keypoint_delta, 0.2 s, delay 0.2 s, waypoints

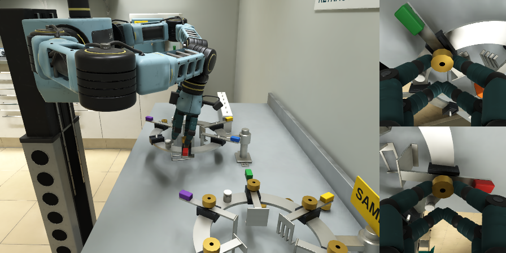R -27 319 680, -24 97 -3, 9 -1 -100, 18, tips 19 -17 130, 19 17 131, -19 5 126, -19 -5 126. L -13 320 888, -15 97 -18, 78 0 -62, 18, tips 18 16 130, 19 -18 131, -19 -5 126, -19 5 126. Base. Camera 452, 0 39 92, 100 0 0

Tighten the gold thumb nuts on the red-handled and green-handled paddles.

R495500490539499526498500571t500525488i500462478m500479487r500521487 L504500489446500557515501555t500475487i500538476m500522485r500478485 B500500500
